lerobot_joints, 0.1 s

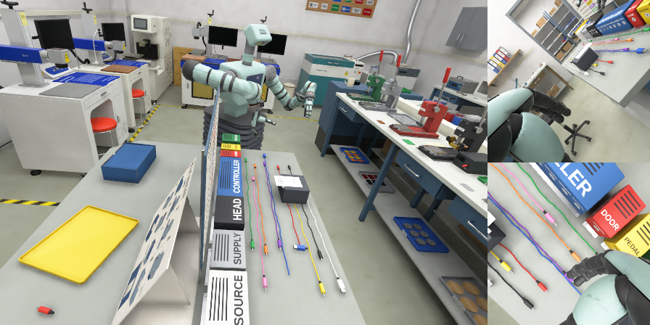R joints 27 109 -24 116 -88 70 -33, 438 -380 1071, 68 51 -53, -42 -32 -85, 76, tips 13 -5 105, 18 84 105, 3 83 105. L joints 29 34 -5 126 96 -99 20, 433 136 1021, 14 -24 -96, -51 82 -28, 76, tips 12 5 104, 18 -83 106, 4 -84 105. Torso joints 275. Base. Camera 944 -1381 1538, -45 73 -51, 81 57 11
{"right_j1.pos": 27.0, "right_j2.pos": 109.2, "right_j3.pos": -23.7, "right_j4.pos": 115.9, "right_j5.pos": -87.7, "right_j6.pos": 69.7, "right_j7.pos": -33.0, "right_grip.pos": 94, "right_thumb_x.pos": 12.7, "right_thumb_y.pos": -5.1, "right_thumb_z.pos": 104.6, "right_index_x.pos": 17.6, "right_index_y.pos": 83.6, "right_index_z.pos": 105.4, "right_middle_x.pos": 3.1, "right_middle_y.pos": 83.3, "right_middle_z.pos": 105.2, "left_j1.pos": 28.7, "left_j2.pos": 34.4, "left_j3.pos": -5.2, "left_j4.pos": 125.7, "left_j5.pos": 96.5, "left_j6.pos": -99.4, "left_j7.pos": 19.7, "left_grip.pos": 95, "left_thumb_x.pos": 12.3, "left_thumb_y.pos": 5.1, "left_thumb_z.pos": 104.2, "left_index_x.pos": 17.6, "left_index_y.pos": -83.5, "left_index_z.pos": 105.6, "left_middle_x.pos": 3.8, "left_middle_y.pos": -83.9, "left_middle_z.pos": 105.2, "t1.pos": 275.1, "forward.pos": 0.0, "left.pos": 0.0, "turn_left.pos": 0.0}

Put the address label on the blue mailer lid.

{"right_j1.pos": 28.3, "right_j2.pos": 104.1, "right_j3.pos": -24.4, "right_j4.pos": 110.8, "right_j5.pos": -91.9, "right_j6.pos": 73.9, "right_j7.pos": -36.8, "right_grip.pos": 93, "right_thumb_x.pos": 12.7, "right_thumb_y.pos": -4.9, "right_thumb_z.pos": 104.6, "right_index_x.pos": 17.2, "right_index_y.pos": 82.8, "right_index_z.pos": 105.4, "right_middle_x.pos": 3.6, "right_middle_y.pos": 82.8, "right_middle_z.pos": 105.7, "left_j1.pos": 28.9, "left_j2.pos": 34.2, "left_j3.pos": -5.3, "left_j4.pos": 125.3, "left_j5.pos": 96.3, "left_j6.pos": -99.4, "left_j7.pos": 19.6, "left_grip.pos": 94, "left_thumb_x.pos": 12.3, "left_thumb_y.pos": 5.2, "left_thumb_z.pos": 104.2, "left_index_x.pos": 17.5, "left_index_y.pos": -83.4, "left_index_z.pos": 105.6, "left_middle_x.pos": 3.8, "left_middle_y.pos": -83.3, "left_middle_z.pos": 104.7, "t1.pos": 275.1, "forward.pos": 0.0, "left.pos": 0.0, "turn_left.pos": 0.0}
